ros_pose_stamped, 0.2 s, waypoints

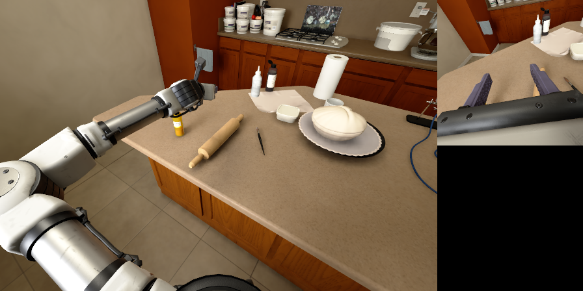R 911 51 1170, 92 -18 -34, -19 -98 1, 72. Base. Head 0 42. Camera 254 0 1478, 74 0 -67, 0 -100 0
pose: {position: {x: 0.9110, y: 0.0510, z: 1.1696}, orientation: {x: 0.816, y: -0.075, z: 0.570, w: 0.057}}
gripper: {position: 0.0718}
base: {forward: 0.0000, left: 0.0000, turn_left: 0.000}
head: {pan: 0.000, tilt: 0.732}

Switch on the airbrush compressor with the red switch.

pose: {position: {x: 0.9091, y: -0.0037, z: 1.1696}, orientation: {x: 0.815, y: -0.086, z: 0.569, w: 0.065}}
gripper: {position: 0.0688}
base: {forward: 0.0001, left: -0.0003, turn_left: 0.000}
